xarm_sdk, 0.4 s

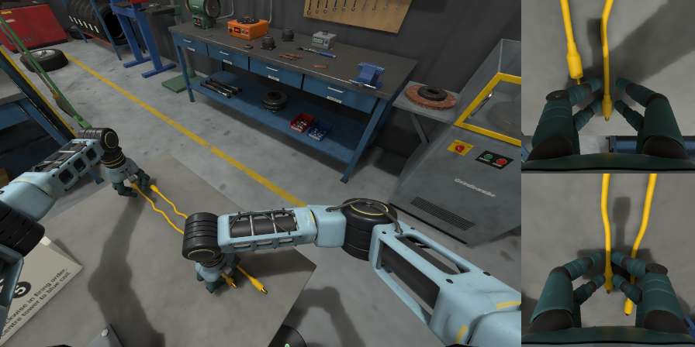R 284 105 18, -1 -1 -100, 77 -64 0, 9, tips 18 -14 129, 19 11 128, -19 12 128, -19 -12 128. L 562 441 17, 1 0 -100, -76 65 0, 18, tips 18 18 131, 19 -16 130, -19 -17 130, -19 17 130. Base. Head 0 49. Camera 132 2 590, 66 0 -75, 0 -100 0
right.set_servo_cartesian([284.5, 105.4, 18.2, -180.0, 0.6, 50.6])
right.set_gripper_position(66)
right.move_thumb(18.4, -13.6, 129.1)
right.move_index(18.6, 11.3, 128.3)
right.move_middle(-18.6, 12.0, 128.4)
right.move_ring(-18.6, -11.6, 128.3)
left.set_servo_cartesian([561.7, 441.3, 17.5, -179.8, 0.3, -130.2])
left.set_gripper_position(137)
left.move_thumb(18.3, 17.8, 130.8)
left.move_index(18.6, -16.4, 130.1)
left.move_middle(-18.6, -16.8, 130.2)
left.move_ring(-18.6, 16.8, 130.3)
base.move(0.0, 0.0, 0.0)
head.move(-0.1, 48.7)

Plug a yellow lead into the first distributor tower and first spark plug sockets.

right.set_servo_cartesian([284.0, 105.2, 9.1, -180.0, 0.5, 50.6])
right.set_gripper_position(153)
right.move_thumb(18.4, -15.9, 131.1)
right.move_index(18.6, 16.3, 130.9)
right.move_middle(-18.6, 18.2, 131.2)
right.move_ring(-18.6, -17.9, 131.3)
left.set_servo_cartesian([561.4, 440.7, 9.5, -179.8, 0.4, -130.3])
left.set_gripper_position(155)
left.move_thumb(18.3, 16.8, 130.9)
left.move_index(18.6, -16.4, 130.9)
left.move_middle(-18.6, -16.6, 130.9)
left.move_ring(-18.6, 16.5, 130.8)
